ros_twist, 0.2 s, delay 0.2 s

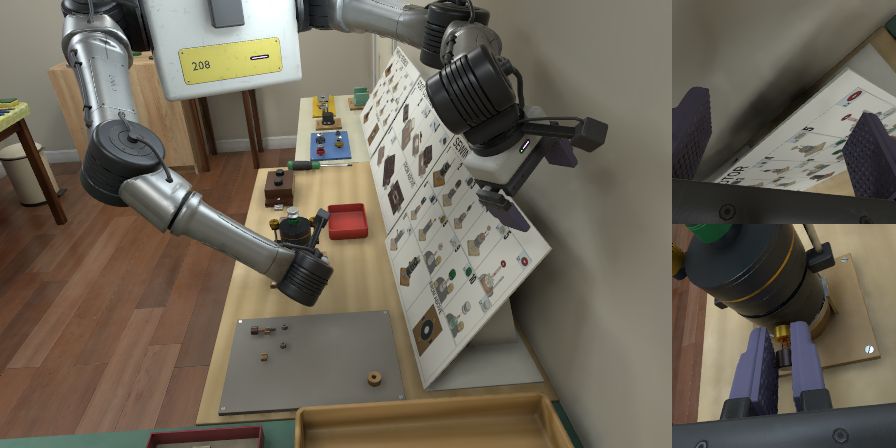R 369 16 872, -87 17 -45, 33 90 -30, 13. L 702 254 1131, 11 60 -79, 21 -79 -57, 94. Base. Camera 1088 -167 1415, -79 30 -53, 38 92 -5

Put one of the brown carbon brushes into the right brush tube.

right_twist: {linear: {x: -0.004, y: 0.003, z: 0.000}, angular: {x: 0.00, y: 0.00, z: 0.00}}
right_gripper: {position: 0.024}
left_twist: {linear: {x: 0.000, y: 0.000, z: 0.000}, angular: {x: 0.00, y: 0.00, z: 0.00}}
left_gripper: {position: 0.094}
cmd_vel: {linear: {x: 0.000, y: 0.000}, angular: {z: 0.00}}
